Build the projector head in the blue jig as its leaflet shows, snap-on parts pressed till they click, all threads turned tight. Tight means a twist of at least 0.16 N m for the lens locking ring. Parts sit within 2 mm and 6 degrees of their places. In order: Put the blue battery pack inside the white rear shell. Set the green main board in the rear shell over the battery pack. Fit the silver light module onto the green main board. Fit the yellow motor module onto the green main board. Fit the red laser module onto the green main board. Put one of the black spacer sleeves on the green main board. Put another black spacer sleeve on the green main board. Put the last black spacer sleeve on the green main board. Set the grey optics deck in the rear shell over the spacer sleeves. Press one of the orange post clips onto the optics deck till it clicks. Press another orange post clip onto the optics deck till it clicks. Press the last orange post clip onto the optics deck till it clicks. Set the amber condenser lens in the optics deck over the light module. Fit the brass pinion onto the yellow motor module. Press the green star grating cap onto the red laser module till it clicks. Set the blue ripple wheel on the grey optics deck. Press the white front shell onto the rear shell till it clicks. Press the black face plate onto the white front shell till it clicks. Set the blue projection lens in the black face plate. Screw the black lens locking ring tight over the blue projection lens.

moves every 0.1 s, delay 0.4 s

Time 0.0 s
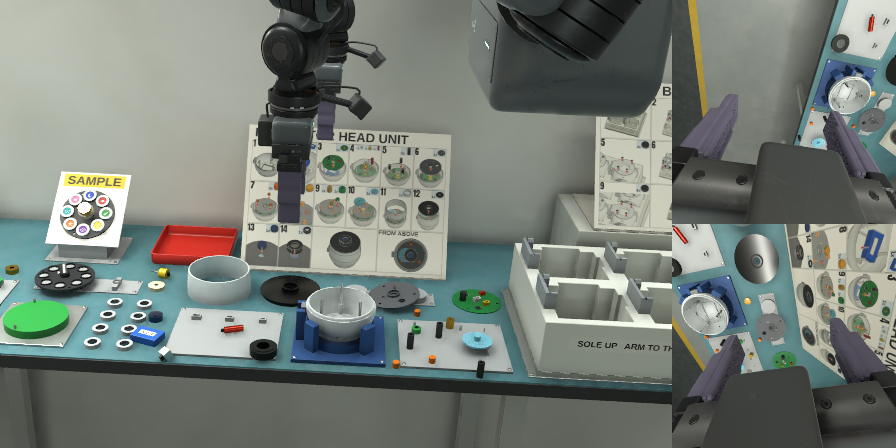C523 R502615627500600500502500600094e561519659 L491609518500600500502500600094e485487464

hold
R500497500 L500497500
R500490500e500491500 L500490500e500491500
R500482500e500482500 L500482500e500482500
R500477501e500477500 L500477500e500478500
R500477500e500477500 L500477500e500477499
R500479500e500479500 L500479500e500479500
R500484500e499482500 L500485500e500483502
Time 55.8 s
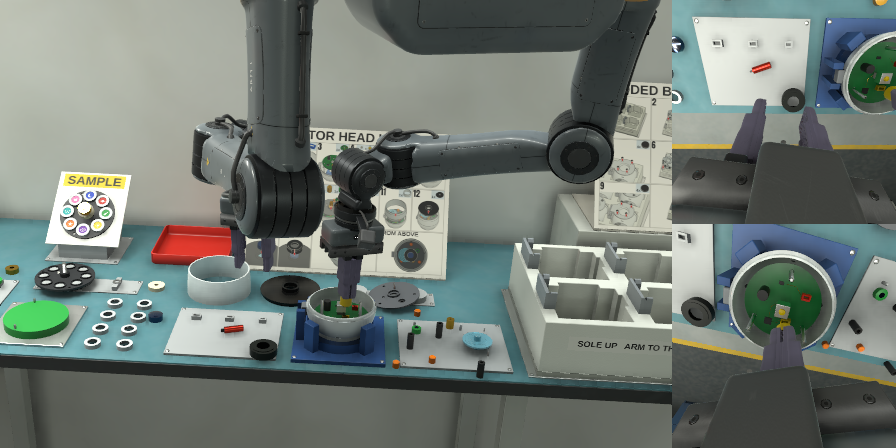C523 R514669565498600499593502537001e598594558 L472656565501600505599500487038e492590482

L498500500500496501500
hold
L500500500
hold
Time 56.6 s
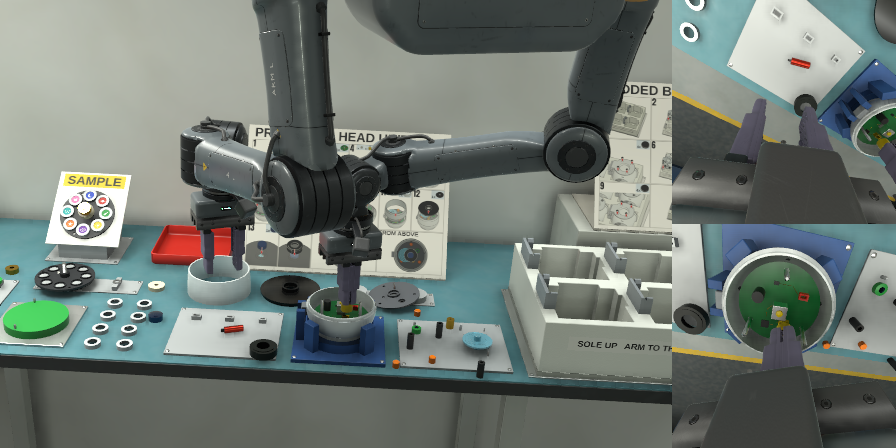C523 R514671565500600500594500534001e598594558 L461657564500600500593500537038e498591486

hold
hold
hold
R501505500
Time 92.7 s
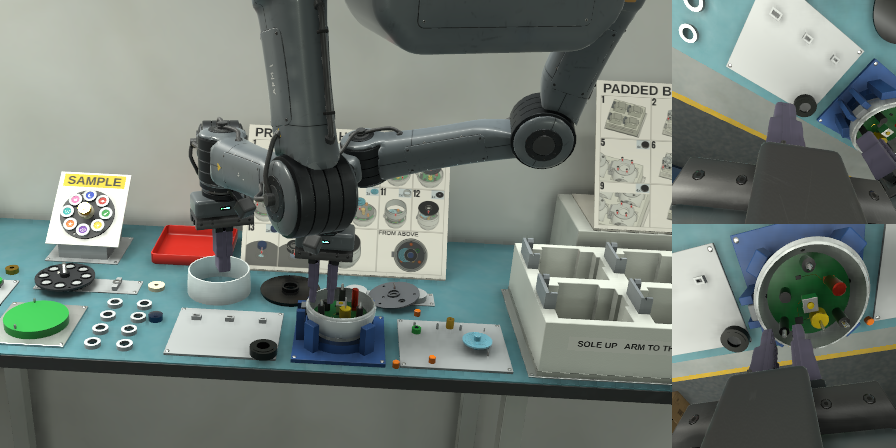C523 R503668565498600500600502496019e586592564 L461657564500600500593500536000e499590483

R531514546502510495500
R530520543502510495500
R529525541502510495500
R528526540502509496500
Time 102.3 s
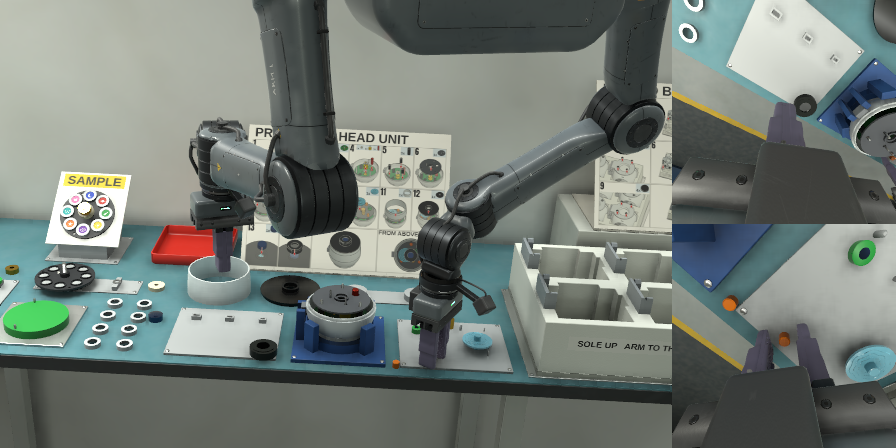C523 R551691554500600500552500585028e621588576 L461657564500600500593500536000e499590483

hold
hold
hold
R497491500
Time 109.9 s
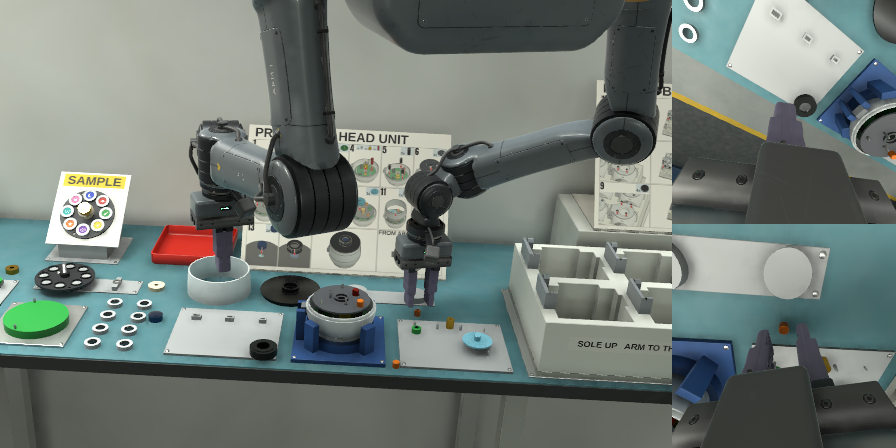C523 R548688595500600500597500523028e619590570 L461657564500600500593500536000e498590483

R500500500500500500472
hold
hold
hold
hold
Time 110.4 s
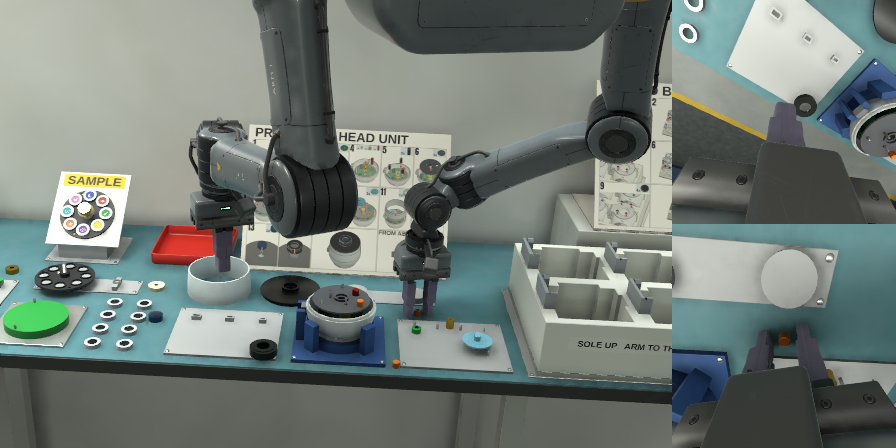C523 R548692596500600500597500523028e618590571 L461657564500600500593500536000e498590483

hold
hold
hold
R496489498500499500500
R489478495500498500500
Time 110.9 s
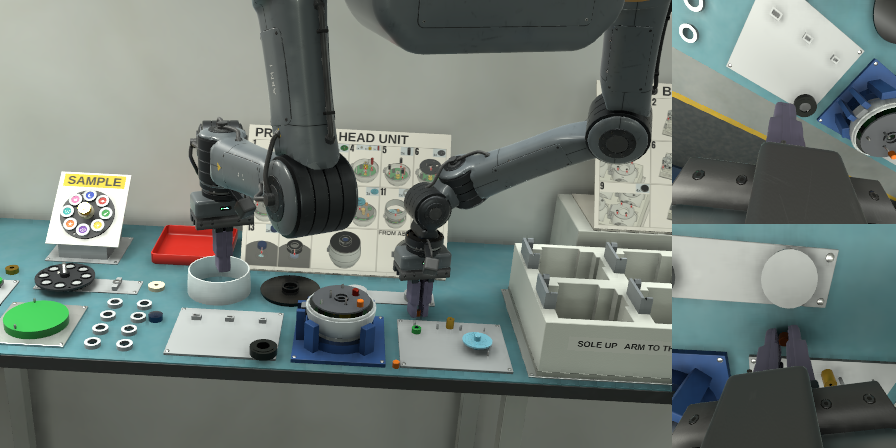C523 R548692595500600500597500523011e618590571 L461657564500600500593500536000e498590483

R477472489500496500500
R466470483500493500500e480505494
R459469481500492500500e472506493
R457469481500492499500e466506489
R457473480500492499500e463504488
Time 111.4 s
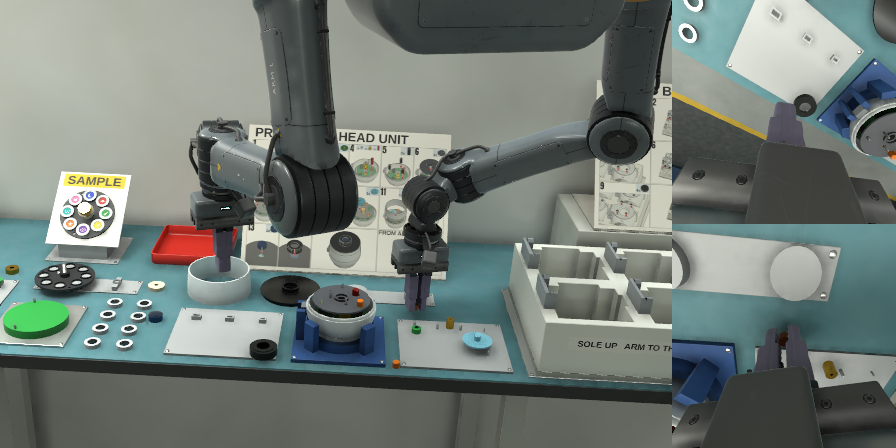C523 R546687595500600500597500525010e618590570 L461657564500600500593500536000e499590483

R457478480500492500500e463501491
R464486484500493500500
R474493488500494500500
R487498493
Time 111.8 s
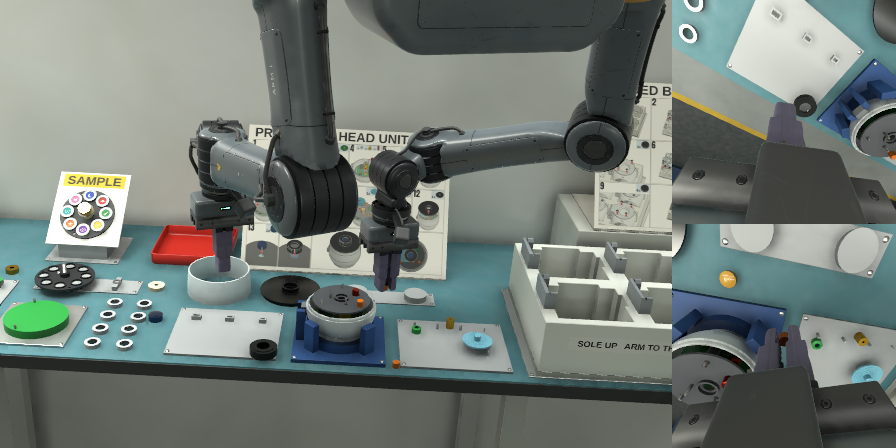C523 R529674587500600500593500536010e607593566 L461657564500600500593500536000e499590483

R496501498
R500502500
hold
hold
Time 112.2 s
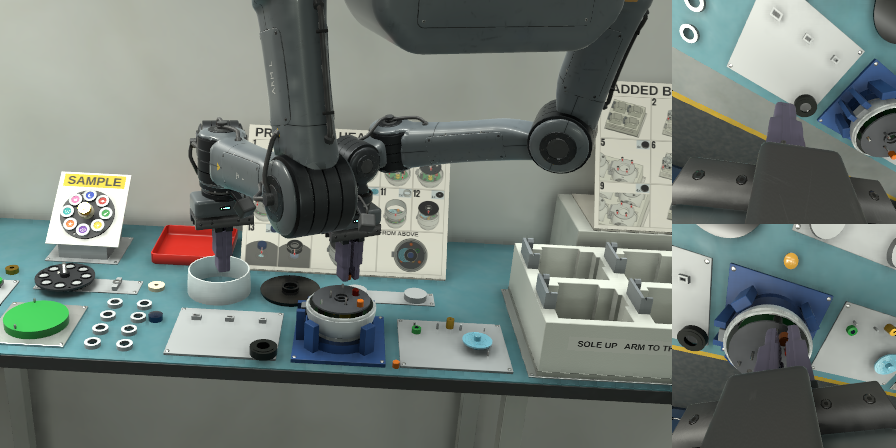C523 R513667580500600500589500546010e593593564 L461657564500600500593500536000e498590483

R500503500
R501507500
R501507500
R500505500
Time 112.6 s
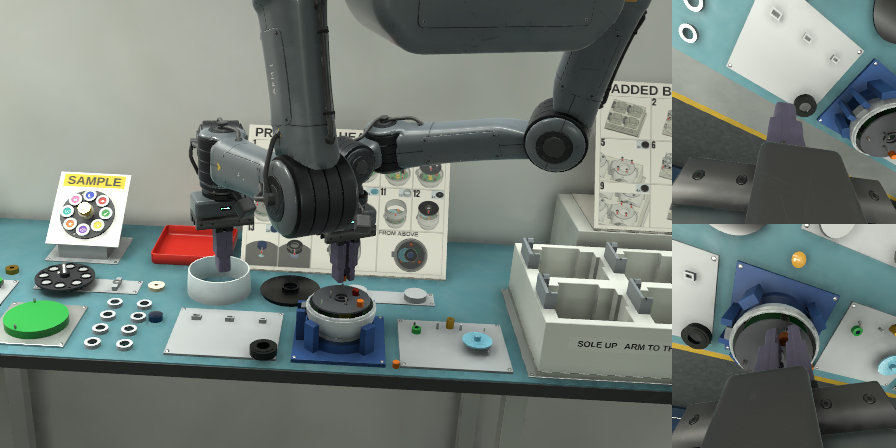C523 R512667580500600500589500546010e592592565 L461657564500600500593500536000e498590483

R500505500
R500505500
hold
hold
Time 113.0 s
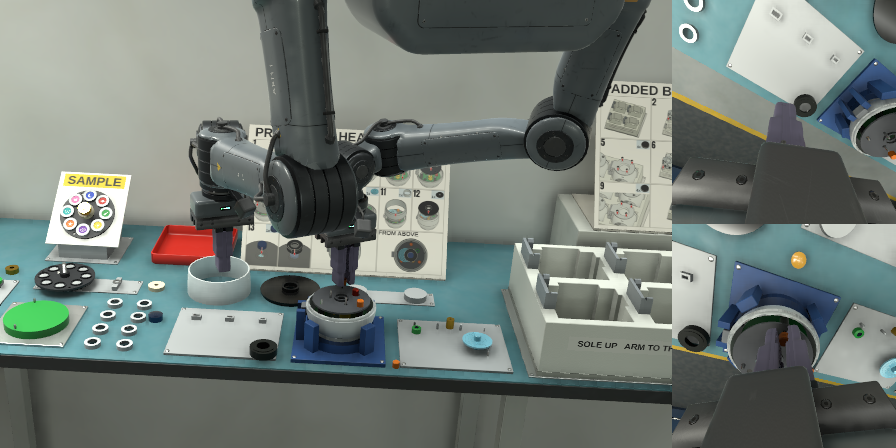C523 R512670580500600500589500546010e593592566 L461657564500600500593500536000e498590483

R501504500500498500500
R501507499500497500500
R502509499500496500500
R503511499
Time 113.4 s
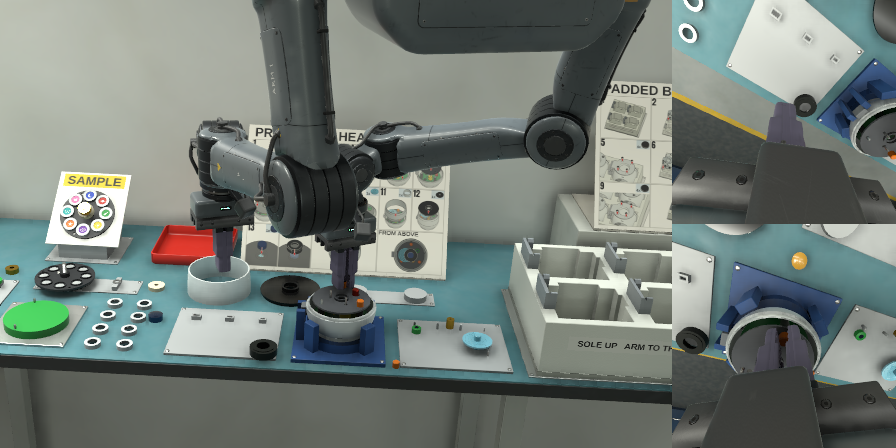C523 R512671580500600500589500546010e592592567 L461657564500600500593500536000e498590483

R503511499499500500500
R502510499499503499500
R502510499500505499500
R502510498500506500500
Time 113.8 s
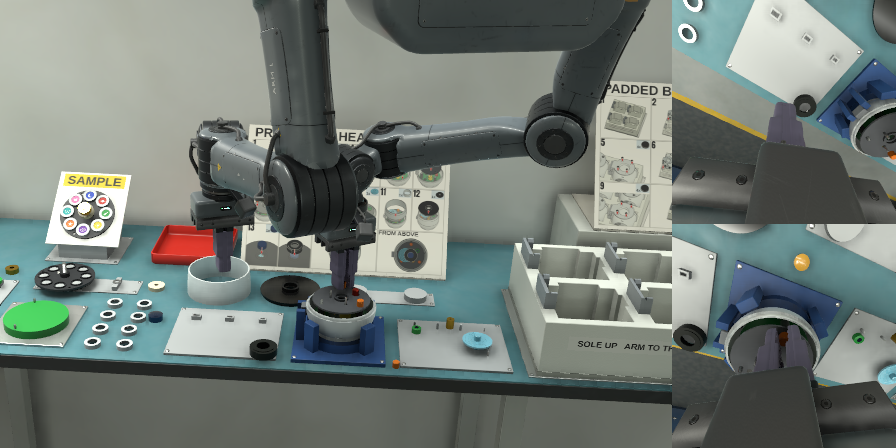C523 R512671580500600500586500550010e593592568 L461657564500600500593500536000e498590483

R502511498500506500500
R502510498500505500500
R501506499500500500500
R500503499500495500500
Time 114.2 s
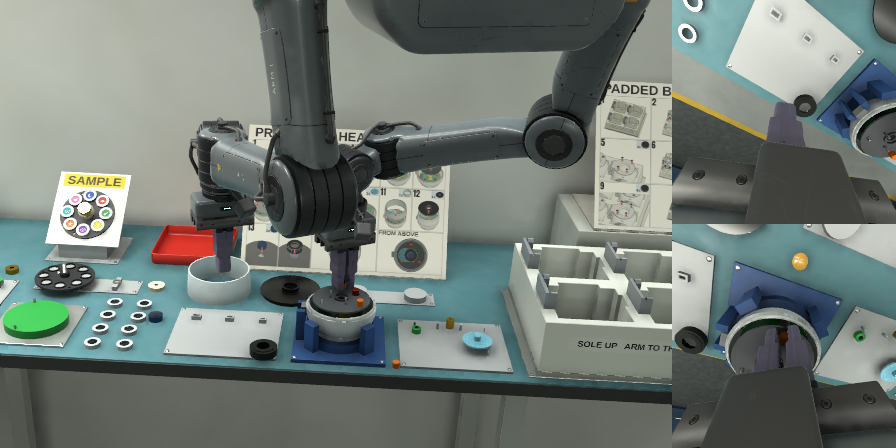C523 R512671580500600500589500546010e592592567 L461657564500600500593500536000e498590483

R500502500
hold
hold
R500501500
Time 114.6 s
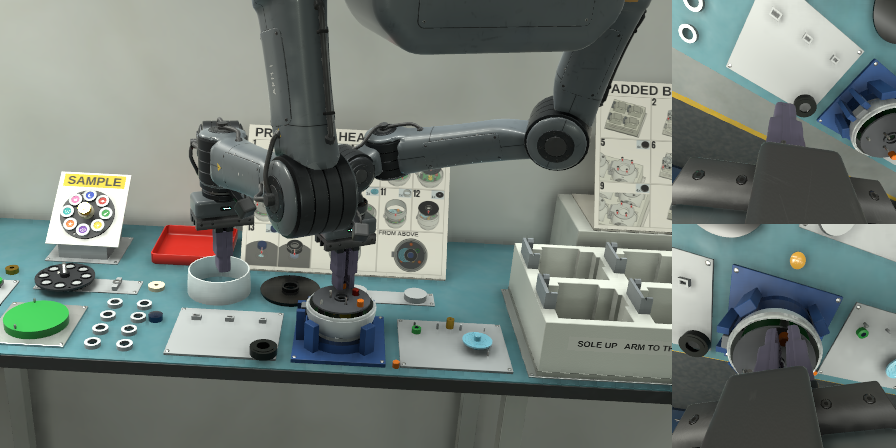C523 R512671580500600500590500544010e593592566 L461657564500600500593500536000e498590483

R500500500500500500510
R500500500500500500508
hold
hold
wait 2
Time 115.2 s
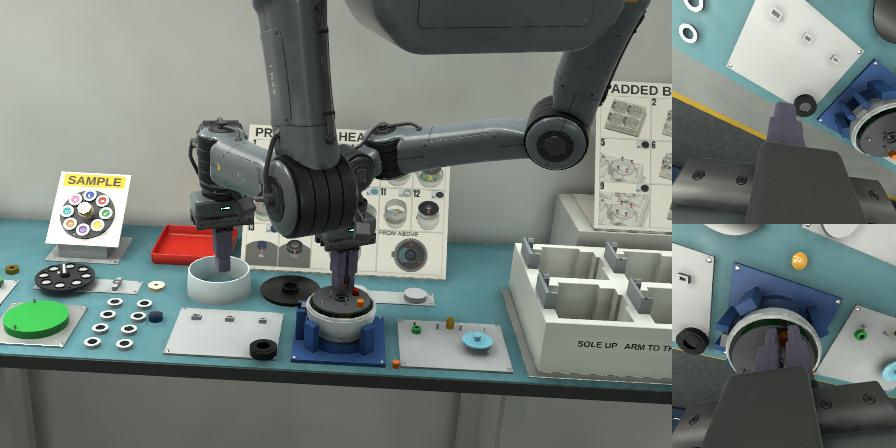C523 R512671580500600500589500546010e593592566 L461657564500600500593500536000e499590483

hold
hold
R500490500
R501481498500498500510
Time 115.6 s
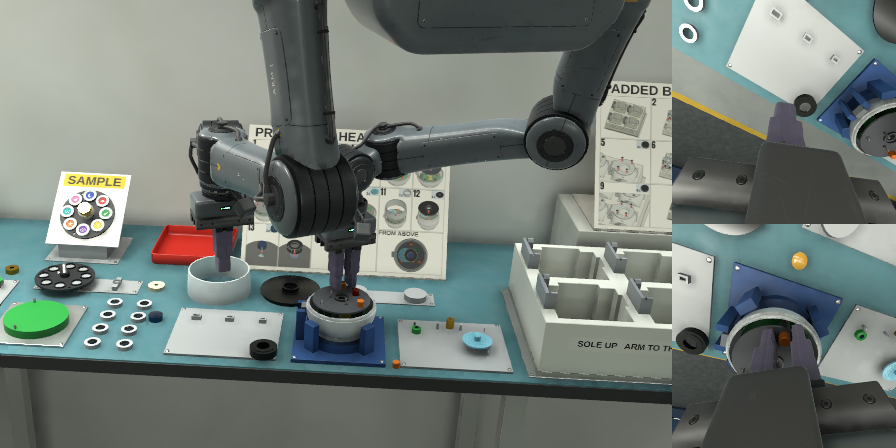C523 R512671580500600500589500546018e593592566 L461657564500600500593500536000e499590483

R510480488500487500500
R520483477500475500500e512504483
R528492468500466499500
R530502465500462499500e526502494
R528515466500464500500e529498516
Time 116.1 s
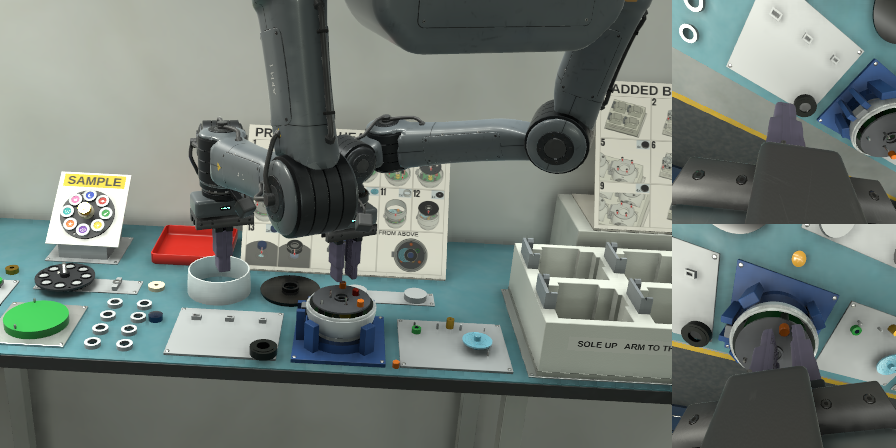C523 R513665579500600500587500549018e593593563 L461657564500600500593500536000e499590483

R525526470500468500500
R523532476500471500500
R521534477499475500500
R517529482499481500500
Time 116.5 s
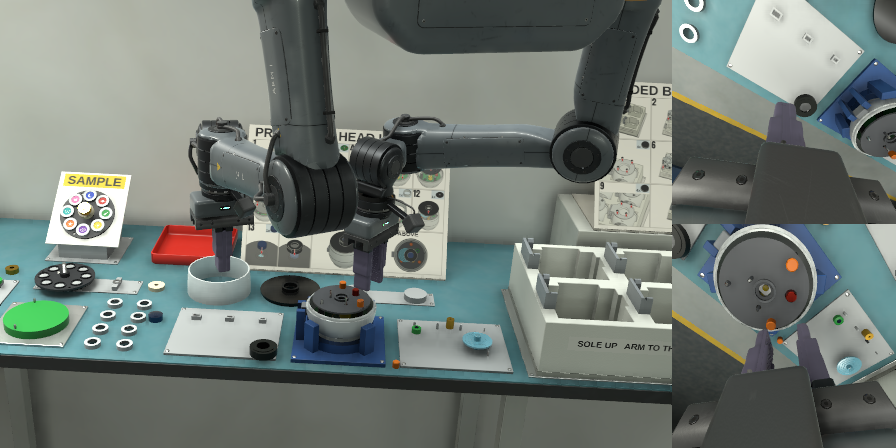C523 R525665562500600500546500589028e605594561 L461657564500600500593500536000e499590483

R511520488500486500500
R505510494500493500500
hold
hold
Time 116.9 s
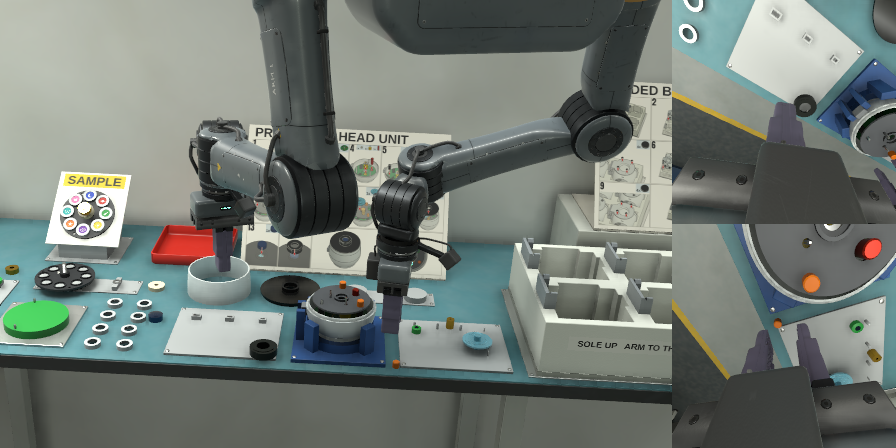C523 R534678552500600500509500600028e609590575 L461657564500600500593500536000e499590483

hold
R500511500
R500521500
R500524500
R500521501
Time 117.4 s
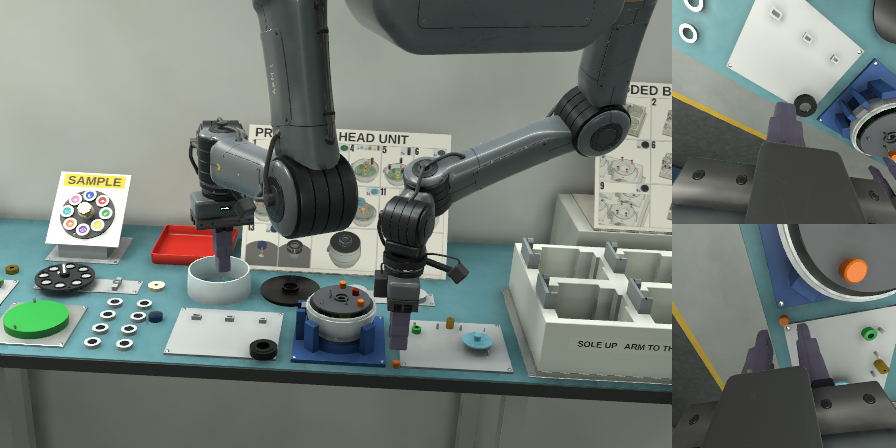C523 R535681551500600500503500600028e608589577 L461657564500600500593500536000e499590483

R500512501
R500503500
hold
R500500499500499500472
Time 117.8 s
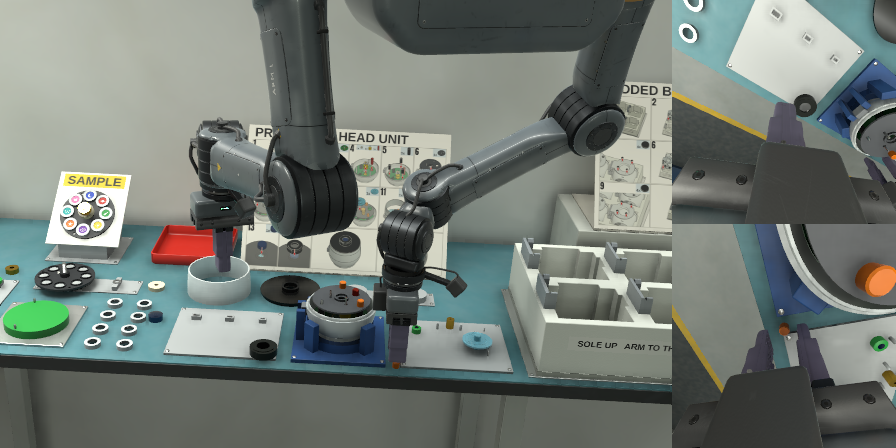C523 R535688551500600500503500600028e605589577 L461657564500600500593500536000e499590483

hold
R500500500500500500500
hold
hold
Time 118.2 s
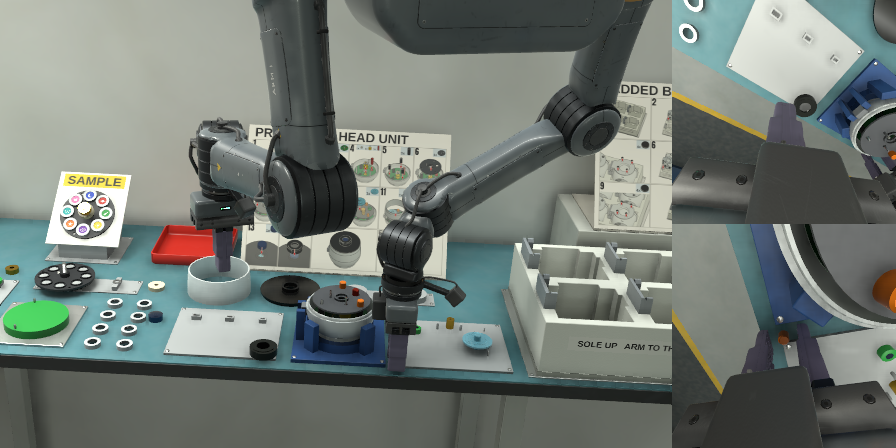C523 R535691551500600500503500600028e604589577 L461657564500600500593500536000e499590483

hold
hold
hold
R500490500
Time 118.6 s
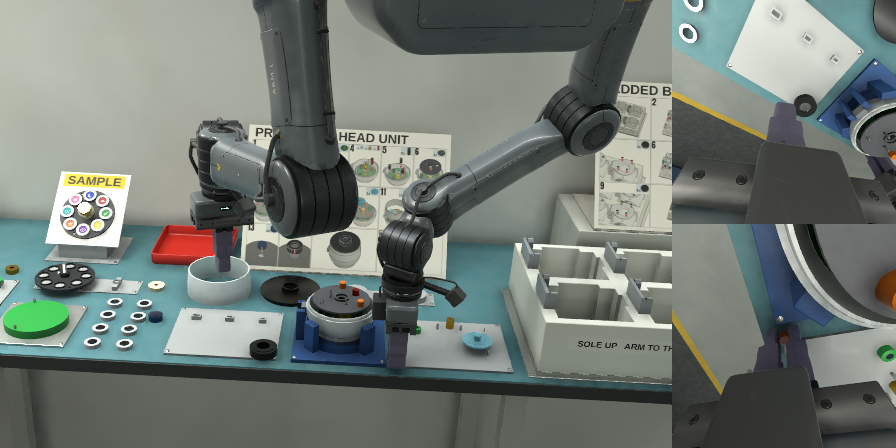C523 R535692551500600500503500600010e604589577 L461657564500600500593500536000e499590483

R499479500
R499468500500501500500e510500499
R495461502e508502493
R482462508500504500500e496506484
R469468513500508499500e480508477
R460475515500510499500
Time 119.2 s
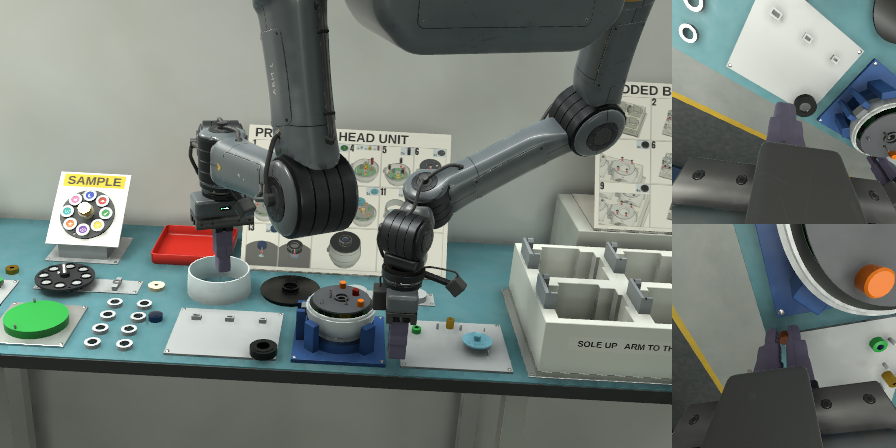C523 R535685551500600500503500600010e606589577 L461657564500600500593500536000e499590483

R458483516500510499500
R458491517501510500500
R459496516501510500500
R466499513500509500500
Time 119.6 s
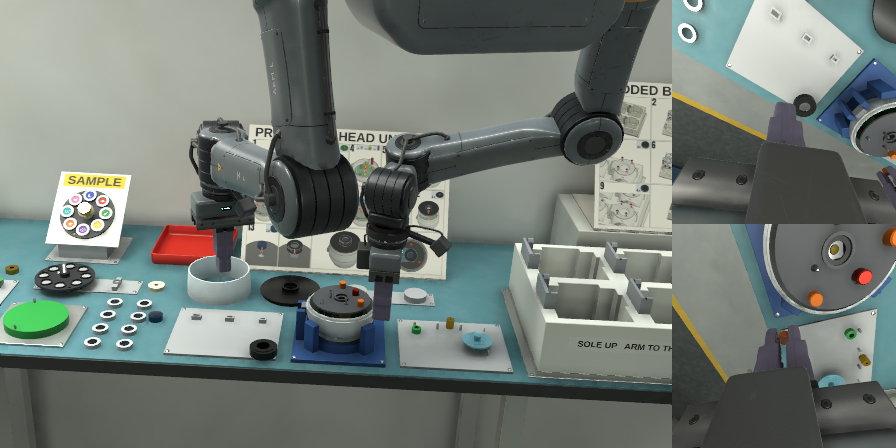C523 R526669555500600500511500599010e605591571 L461657564500600500593500536000e499590483

R476500509500506500500
R488501505
R497502502500501501500
R500502500
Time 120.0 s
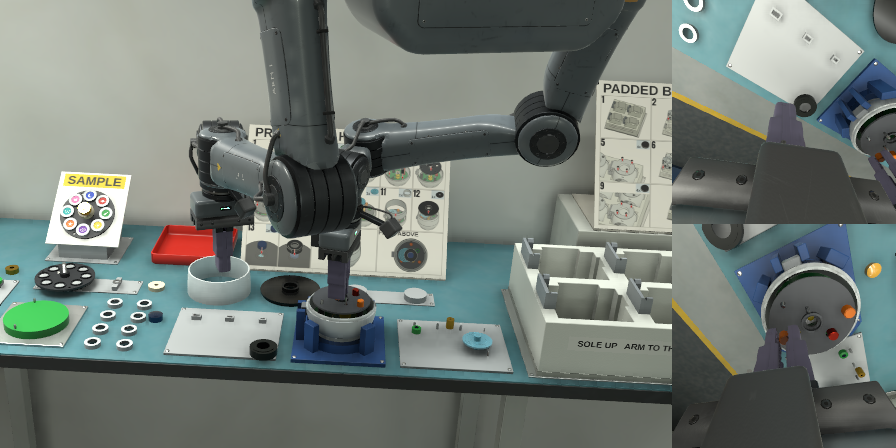C523 R508666562501600500526500597010e588591567 L461657564500600500593500536000e498590483

hold
hold
hold
hold
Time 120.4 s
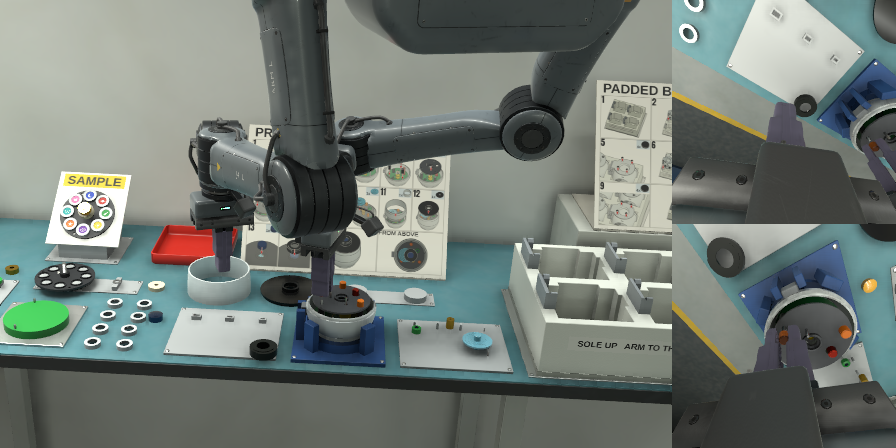C523 R503667565500600500530500595010e582590568 L461657564500600500593500536000e498590483

R500503500
R500506500
R500506500
R501505500
R501505500
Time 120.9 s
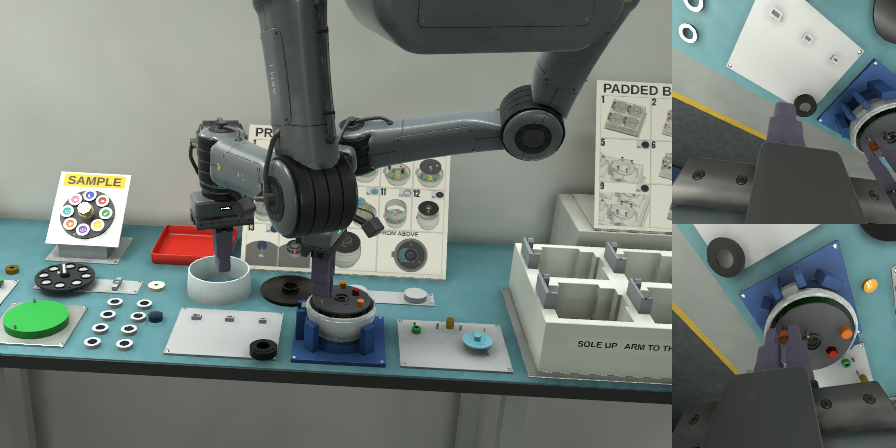C523 R503667564500600500530500595010e582589569 L461657564500600500593500536000e498590483

R500505500
hold
hold
hold
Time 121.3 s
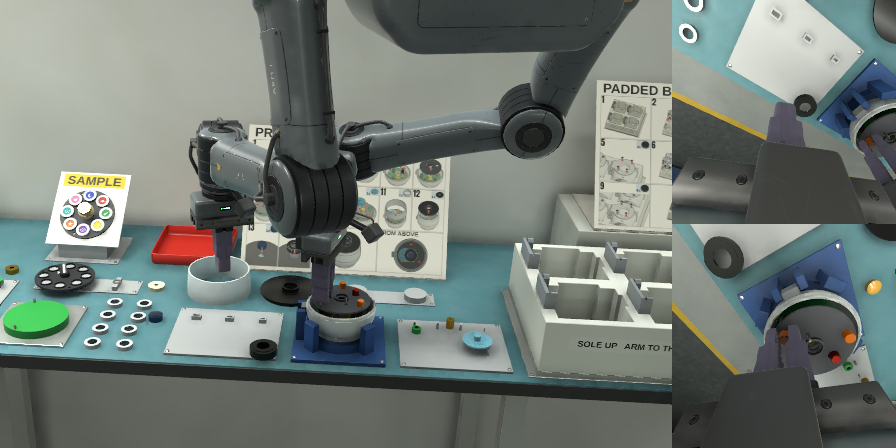C523 R503669564500600500530500595010e582589570 L461657564500600500593500536000e498590483

R501504500500498499500
R502506500500497499500
R502509500500496500500
R503511500
R503511500500500500500
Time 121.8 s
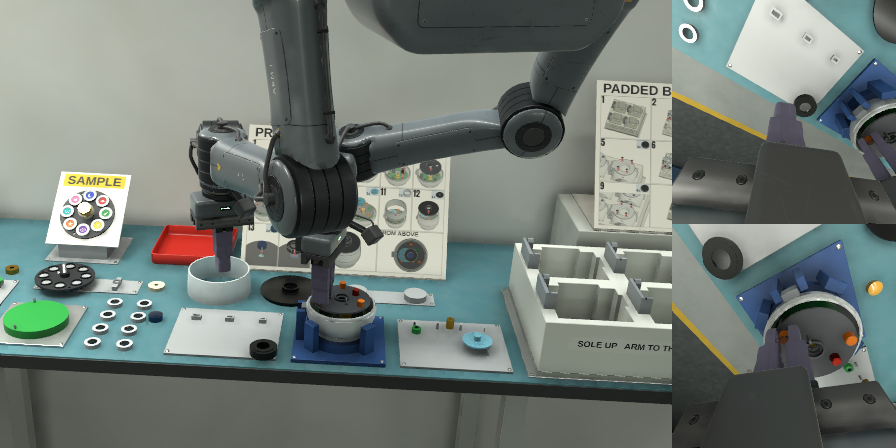C523 R503670564500600500530500595010e581589570 L461657564500600500593500536000e498590483

R503510500501503500500
R503510500501505499500
R503510500500506499500
R503510500500506500500
